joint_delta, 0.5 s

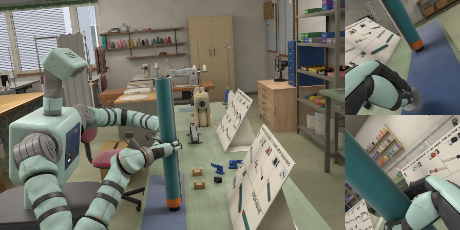R joints 29 43 -15 138 45 -47 125, 466 -74 252, 19 98 -3, 98 -19 0, 43, tips 13 10 104, 17 65 105, 4 66 106. L joints 49 72 -44 114 117 -54 -3, 455 167 69, -12 -25 -96, -51 85 -15, 3, tips 13 -31 105, 17 -47 105, 3 -47 105. Torso joints 202. Base. Camera 510 -1244 599, -2 98 -21, 100 0 -8

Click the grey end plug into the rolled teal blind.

R499500500501501500501485t502526495i500483497m500490497 L562378462413580376389497t502485495i499510496m501505498 B500500500
